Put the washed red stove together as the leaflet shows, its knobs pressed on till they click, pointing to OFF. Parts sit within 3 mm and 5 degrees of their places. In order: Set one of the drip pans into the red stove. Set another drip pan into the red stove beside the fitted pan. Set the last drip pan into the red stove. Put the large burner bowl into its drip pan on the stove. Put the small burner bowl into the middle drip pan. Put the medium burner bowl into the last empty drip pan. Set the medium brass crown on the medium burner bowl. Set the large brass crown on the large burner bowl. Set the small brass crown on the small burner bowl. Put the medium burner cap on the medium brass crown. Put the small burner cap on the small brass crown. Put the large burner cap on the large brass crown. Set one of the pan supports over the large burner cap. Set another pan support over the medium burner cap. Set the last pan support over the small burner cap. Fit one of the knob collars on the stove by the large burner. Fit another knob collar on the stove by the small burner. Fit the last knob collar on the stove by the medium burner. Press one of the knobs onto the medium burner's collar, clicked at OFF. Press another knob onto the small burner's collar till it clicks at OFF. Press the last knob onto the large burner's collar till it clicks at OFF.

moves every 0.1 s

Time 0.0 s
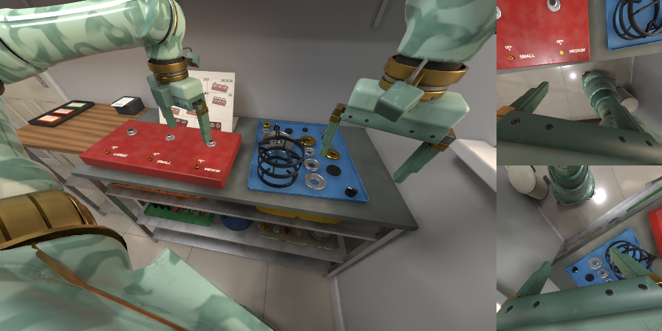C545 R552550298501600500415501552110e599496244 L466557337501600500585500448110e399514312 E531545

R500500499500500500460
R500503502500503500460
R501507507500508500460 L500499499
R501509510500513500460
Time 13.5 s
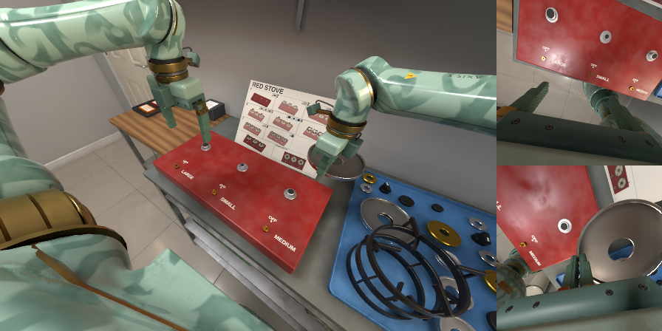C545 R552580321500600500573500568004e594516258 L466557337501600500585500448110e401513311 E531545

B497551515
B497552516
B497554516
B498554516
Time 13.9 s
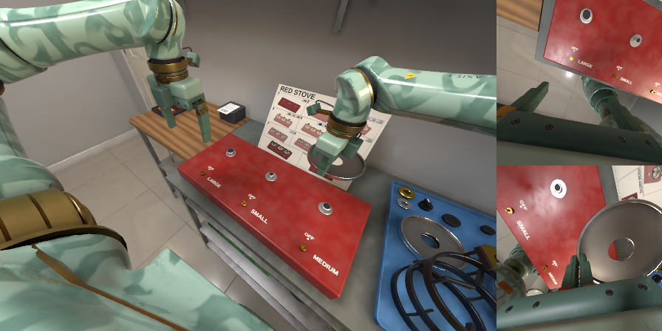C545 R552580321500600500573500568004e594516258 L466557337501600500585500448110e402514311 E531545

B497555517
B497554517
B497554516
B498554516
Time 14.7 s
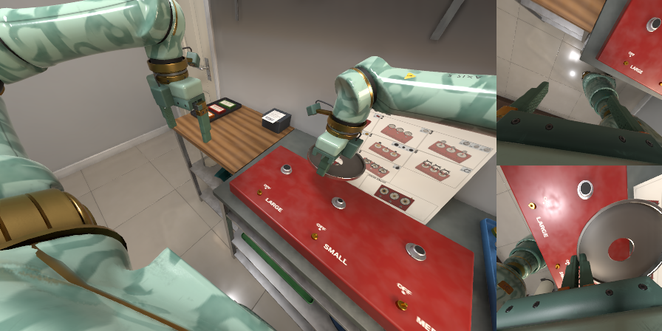C545 R552580321500600500573500568004e594516259 L466557337501600500585500448110e401514311 E531545

B498541512
B499538511
B499534511
B499530509
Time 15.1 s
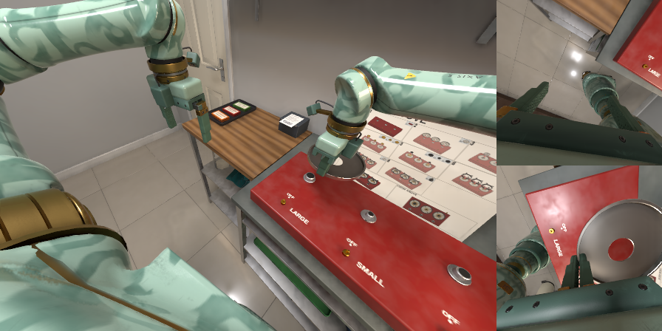C545 R552580321500600500573500568004e593516259 L466557337501600500585499448110e401513311 E531545

B499527508
B499522506
B499517506
B499512504
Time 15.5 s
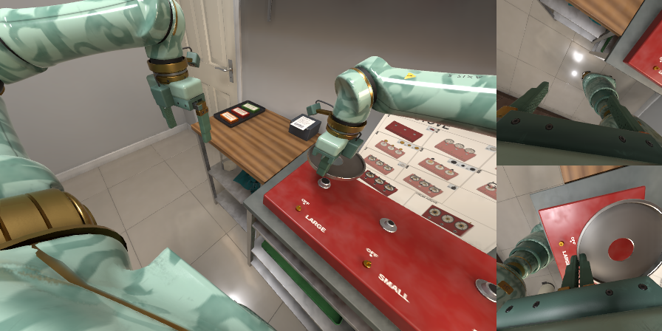C545 R552580321500600500573500568004e592516260 L466557337501600500585499448110e399513311 E531545

B499507502
hold
hold
R501499499
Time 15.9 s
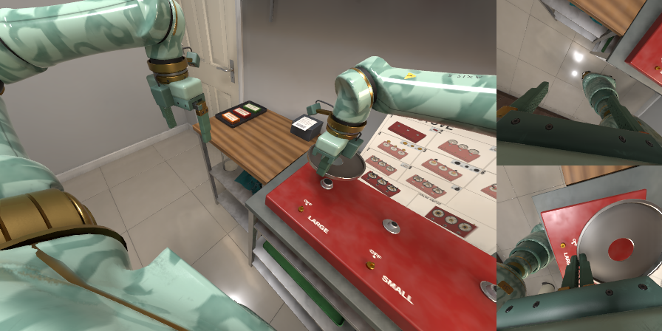C545 R552579321500600500573500568004e591516260 L466557337501600500585500448110e399514312 E531545

hold
hold
E498500
E483499
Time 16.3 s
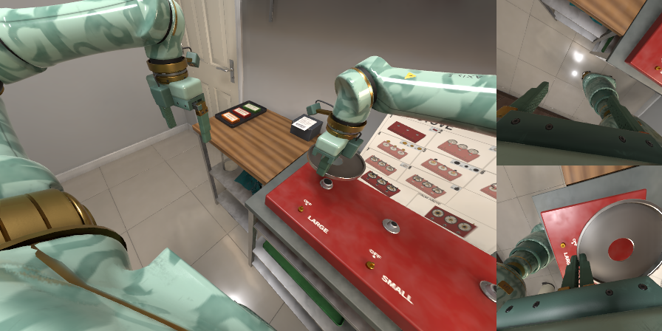C545 R552579321500600500573500569004e591516260 L466557337501600500585500448110e399513311 E531545

E456497
E423494
E392492
E368490
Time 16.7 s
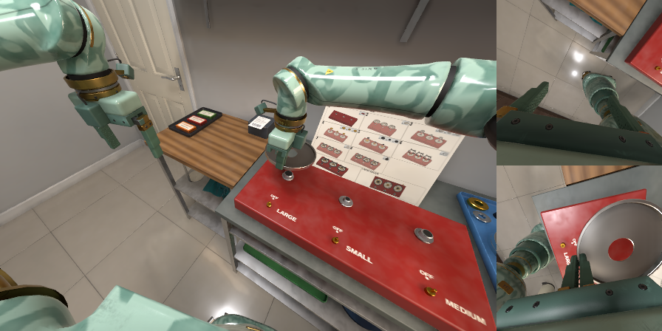C544 R519580331500600500546500589004e576516287 L432558318500600501598500479110e377514272 E512544

E352489
E348488
E355489
E374490
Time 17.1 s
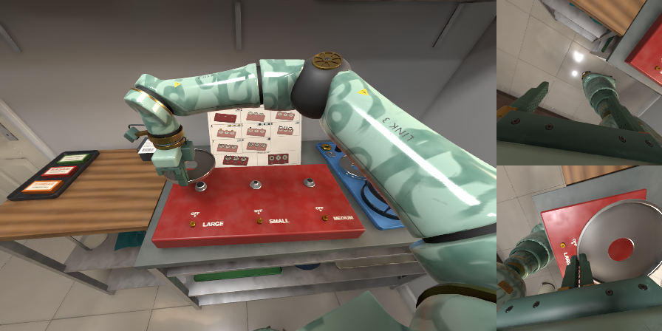C541 R460581323500600500492500600004e532517316 L394559266500600501594500534110e372515197 E480542

E402493
E437495
hold
hold
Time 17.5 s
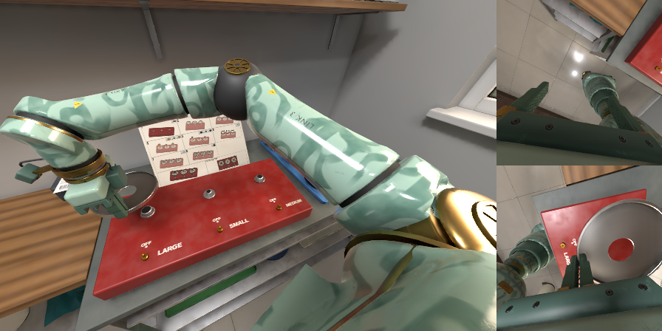C540 R430582302500600500458500591004e499518320 L387560226500600501577500564110e389516154 E460540

hold
hold
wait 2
R501507499500498500500
R501515498500495500500
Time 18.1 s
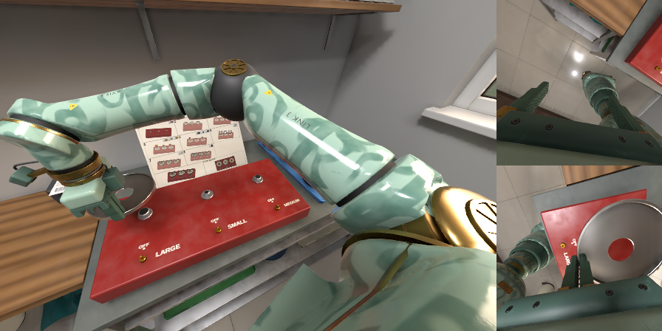C539 R429583302500600500457500590004e499519320 L387560225500600501576500565110e390516153 E459540

R500523497500493500500
R500527497500491501500
R500523497500492501500
R501516498501495501500
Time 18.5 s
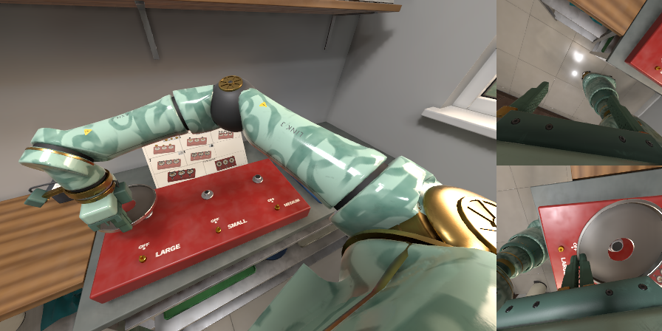C539 R429593301500600500447500585004e498525321 L387560225500600501576500565110e390516153 E459540

R501508499
hold
R500499500500500500500
hold
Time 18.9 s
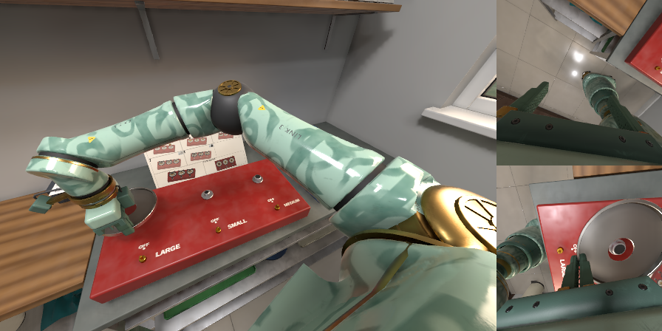C539 R429595300500600500445500584004e497526321 L387560225500600501576500565110e390516153 E459540

hold
hold
hold
R501498500
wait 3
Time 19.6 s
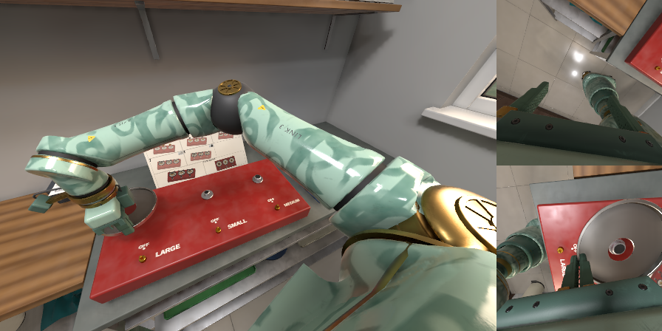C539 R429595300500600500445500584004e497526321 L387560225500600501576500565110e390516153 E459540

R502504505
R504510511
R506518517
R506523518
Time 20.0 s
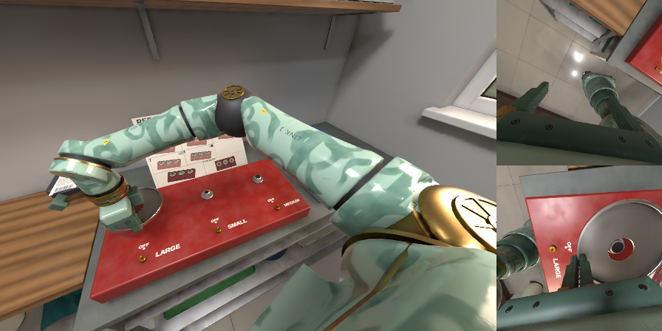C539 R430599304500600500445500584004e499528323 L387560225500600501576500565110e390516153 E459540

R504523512
R502521505
R501517501
R501512499
